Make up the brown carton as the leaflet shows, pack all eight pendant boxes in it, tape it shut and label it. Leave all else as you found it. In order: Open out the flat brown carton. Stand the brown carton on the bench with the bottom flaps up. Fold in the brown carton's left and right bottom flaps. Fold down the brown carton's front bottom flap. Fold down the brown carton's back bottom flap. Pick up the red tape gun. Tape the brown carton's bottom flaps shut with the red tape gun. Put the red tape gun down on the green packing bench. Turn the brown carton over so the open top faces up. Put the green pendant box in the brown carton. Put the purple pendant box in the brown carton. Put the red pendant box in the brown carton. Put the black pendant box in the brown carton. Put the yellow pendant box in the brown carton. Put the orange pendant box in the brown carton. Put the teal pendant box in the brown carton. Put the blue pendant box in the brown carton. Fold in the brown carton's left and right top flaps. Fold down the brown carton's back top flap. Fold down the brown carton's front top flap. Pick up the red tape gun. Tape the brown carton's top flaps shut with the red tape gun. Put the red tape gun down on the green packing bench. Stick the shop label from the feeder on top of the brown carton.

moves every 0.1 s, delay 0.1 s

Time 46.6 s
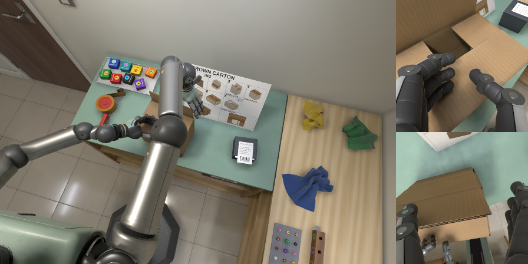C570 R486740372497600494582499443126t500424645i523574647m500573647r477574647e480647302 L447752349572559537542507409020t500520645i523482647m500482647r477482646e321715302

R491501478
R490500475
R490503476501500499500
R488508475
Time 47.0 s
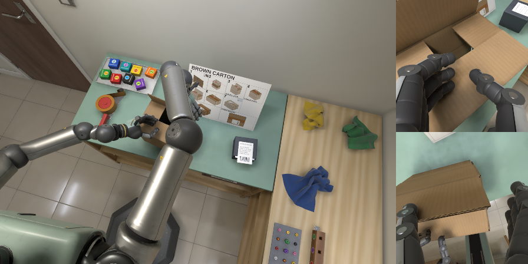C570 R482740364498600495582499443126t500424645i523574647m500573647r477574647e490643298 L447752349571559538542507409020t500520645i523482647m500482647r477483646e321715302

R488513475t500501500 Lr500498502
R490520478500499500500
R492525481t500503500 Lr500494503
R494526486499499499500 Lr500493503
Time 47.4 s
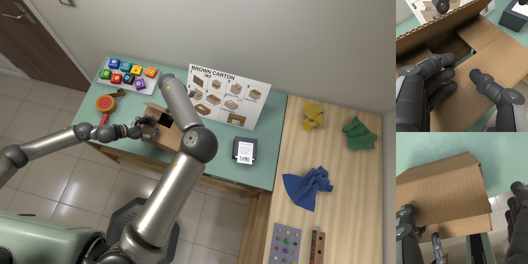C570 R478745355497600497582501442126t500421644i523574647m500573647r477574647e500643292 L447753349571559537542507409020t500520645i523482647m500482647r477487645e321715302

R496526490t500505502 Lr500493503
R498522494499499498500t500506503 Lr500493503
R500518497t500507503 Lr500493503
R501512498t500507503
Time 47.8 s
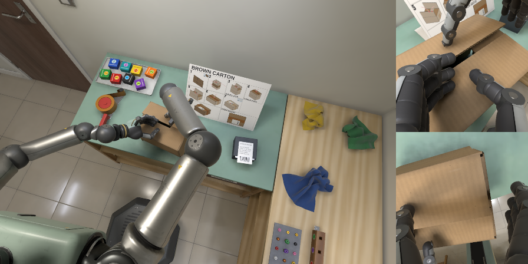C570 R476754352497600498582501443126t500421643i523574647m500573647r477574647e503648291 L448752349572559537542507409020t500520645i523482647m500482647r477483646e321715302

Rt500508503
Lr500494502
Rt500508504
R501502499t500508503i500498500m500499500r500499500 L496507498
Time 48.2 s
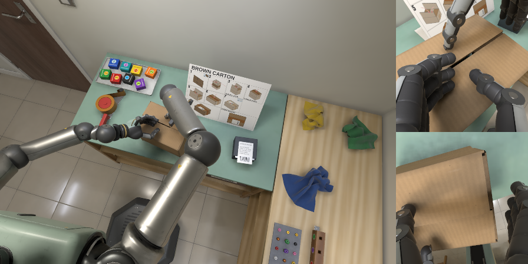C570 R476755352497600498582501443126t500422643i523574647m500573647r477574647e502649292 L448752349572559537541506409020t500520645i523482647m500482647r477483647e321715302

R502491499t500509502i500495500m500495500r500495500 L495498496r500493502
R503479500t500512501i500492500m500492500r500492500 L494487494
R505466502t500513501i500490500m500490500r500490500 L490473494r500496501e492491507
R507458502t500511500i500489499m500490499r500490499 L485465493r500498500e489487509
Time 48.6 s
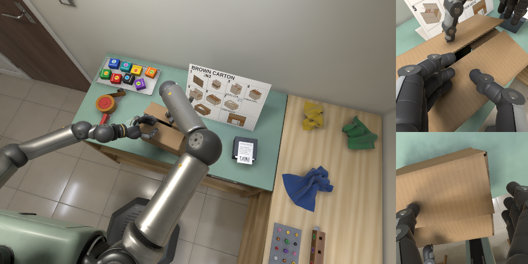C570 R477749353498600498582500443119t500430645i523567647m500567647r477567647e503646291 L447748348571560537541506409020t500520645i523482647m500482647r477478648e320715303

R511456500t500509500i500489500m500490500r500490499 L482463493e488486508
R514460498t500507500i500490500m500489500r500491500 L481464495501501501500r500503499e488485508
R510475497t500506500i500490500m500489500r500490500 L484473498505502504500r500504499e492484510
R505488498500500499500t500506500i500489500m500489500r500489500 L487479502509504507500r500504499
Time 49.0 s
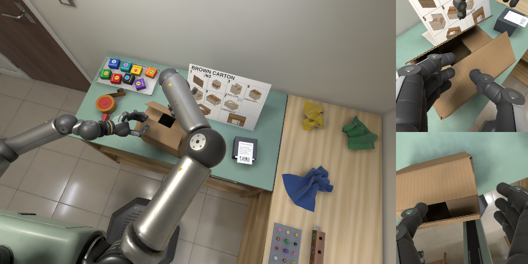C570 R482732353499600497582499443096t500441645i523554647m500554647r477555647e504636288 L439733346571560537541508409020t500520645i523482647m500482647r477478648e314709306

R501494498t500507500i500488500m500489500r500489500 L490484503510505508500r500503499
R500495498t500508500i500488500m500489500r500489500 L491485503509505507500
Rt500509500i500489500m500489500r500489500 L494491501505503505500
R500498498t500510500i500495500m500495500r500495500 L498496499
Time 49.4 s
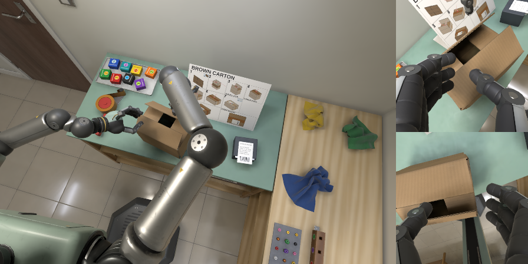C570 R483729353499600497582499443075t500448646i523540647m500541647r477542647e505634287 L434726348567562541533525409020t500520645i523482647m500482647r477482647e312702310

Rt500510500i500496500m500496500r500495500
Rt500510500
Rt500505500i500499500m500499500r500499500
Rt500507499i500495499m500494499r500494499
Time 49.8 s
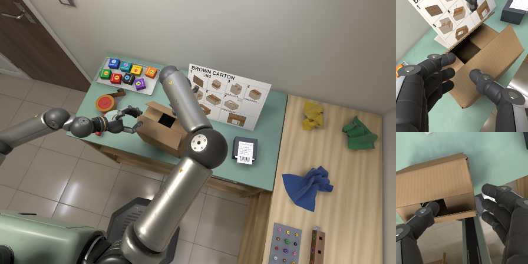C570 R483729353499600497582499443060t500458646i523536647m500536647r477536647e505634287 L434726348567563541532525409020t500520645i523482647m500482647r477482647e313701311

Rt500500499i500499500m500499500r500499500 L499500498
R498499498t500503500 L498500498
Rt500502500
R499499499i500501500r500501500
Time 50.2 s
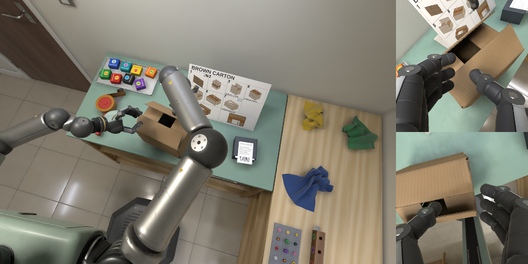C570 R483729353499600497582499443055t500461645i523534647m500534647r477534647e505634287 L434727348567563541532525409020t500520645i523482647m500482647r477482647e313701311

hold
hold
B502504504
B506516513
B511531525
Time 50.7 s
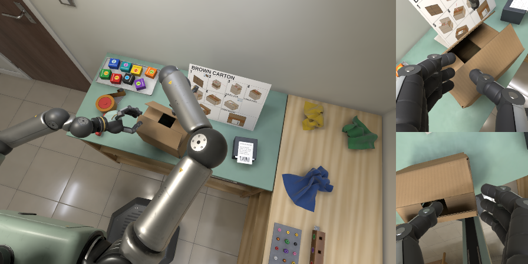C570 R482729353499600497582499443054t500463645i523535647m500535647r477535647e504634288 L434726348566563541533525409020t500520645i523482647m500482647r477482647e312701311

R492499502500499499500 L492500502500500499500 B515541534
L490500503 B516545538
R494499501500500499500 B514540534
B510529524
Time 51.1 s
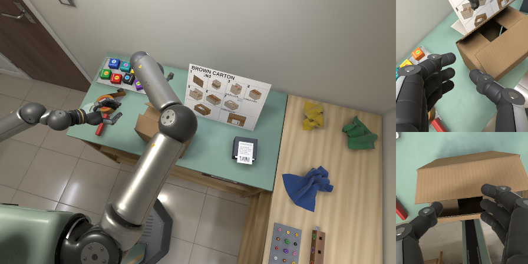C570 R453729370500600497588499452054t500463645i523535647m500535647r477535647e481634307 L405727360562562547541525412020t500520645i523482647m500482647r477482647e287701311

B505512510
R513499492 B505508508
B510518518
B518532530
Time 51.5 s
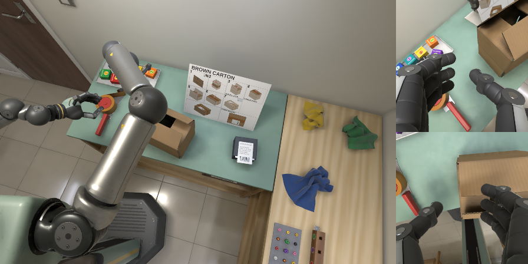C570 R437729377500600498590499456054t500463645i523535647m500535647r477535647e470634315 L390726365560562550546525415020t500520645i523482647m500482647r477482647e276702311

B523541537
B523541536
B518534530
B510519517
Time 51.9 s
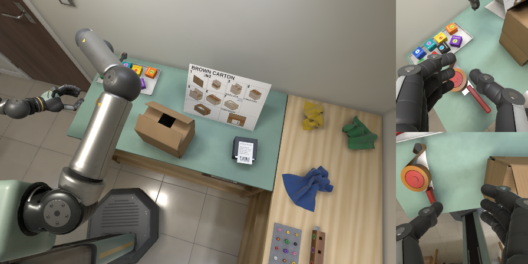C570 R411729391500600497593499464054t500463645i523535647m500535647r477535647e442634335 L365727375555563555553525419020t500520645i523482647m500482647r477482647e250701309

B505508508
B509511512
B518523525
B525534535
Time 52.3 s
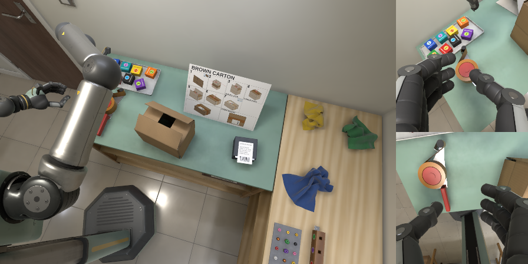C570 R394728397500600498595500470054t500463645i523535647m500535647r477535647e434634342 L349725378552562559557526422020t500520645i523482647m500482647r477482647e242702310

B528539539
B526536535
B518525523
B507509509
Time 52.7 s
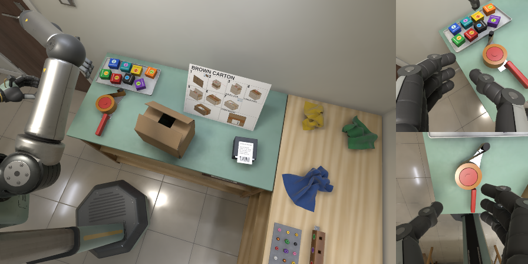C570 R353730414502600497598498481054t500463645i523535647m500535647r477535647e402634361 L311728390546562564566524429020t500520645i523482647m500482647r477482647e216701305

hold
hold
hold
hold
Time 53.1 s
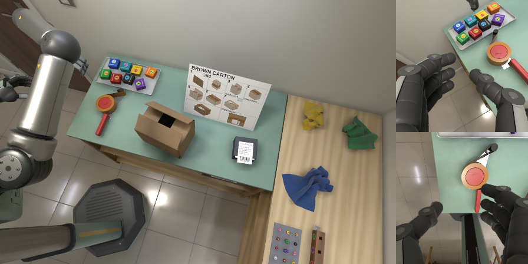C570 R356729412500600498598500482054t500463645i523535647m500535647r477535647e402633362 L313725387544562565566526430020t500520645i523482647m500482647r477482647e215702307

hold
hold
hold
hold
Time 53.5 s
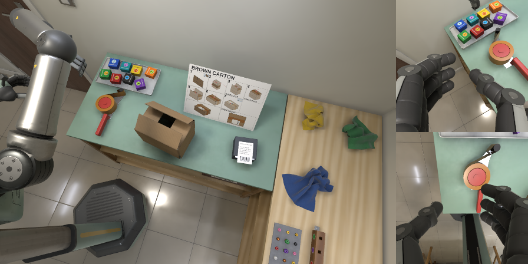C570 R350729414501600497598498482054t500463645i523535647m500535647r477535647e398634363 L307727390544562564567524430020t500520645i523482647m500482647r477482647e213701305

hold
R512508488501501500500 L502499499 B500500500
R516520479502503499500
R513536470501503499500
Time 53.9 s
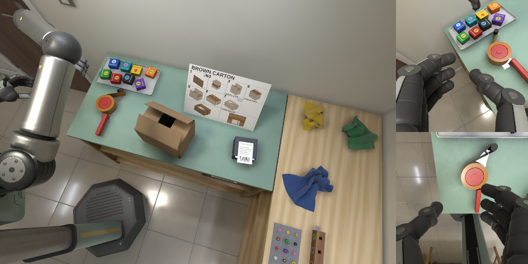C570 R355730412501600498598499481054t500463645i523535647m500535647r477535647e402634362 L311726389544562565567525430020t500520645i523482647m500482647r477482647e214701306

R508547464501503500500
R508552461501503500500
R508553459501503500500
R507552459500503501500
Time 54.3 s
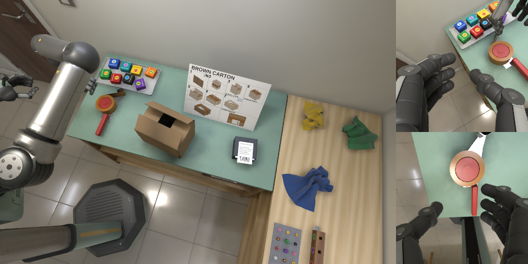C570 R359750397502600500597498477054t500463645i523535647m500535647r477535647e413644360 L309727389544562565567525430020t500520645i523482647m500482647r477482647e213701306

R507550459500503501500e508525498
R506541464500503501500e506522498
R504531472e506523497
R502517484500501500500e506516497
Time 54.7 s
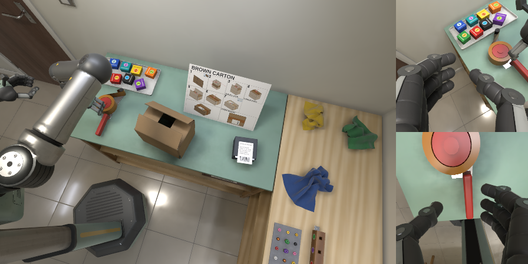C570 R362771380501600500596499472054t500463645i523535647m500535647r477535647e417655359 L310726389544562565567525430020t500520645i523482647m500482647r477482647e214701306

hold
hold
hold
hold
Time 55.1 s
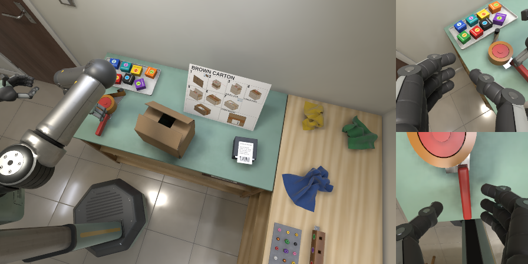C570 R363776377500600500596500471054t500463645i523535647m500535647r477535647e419659358 L309727389544562565567525430020t500520645i523482647m500482647r477482647e214702306

R500499499
R502510500t500504500i500497500m500496500r500496500
R504529502501498500500t500505500i500495500m500495500r500495500
R504540502501497500500t500505500m500495500r500495500e495530499
R502538500t500505500i500495500m500494500r500495500e494532498
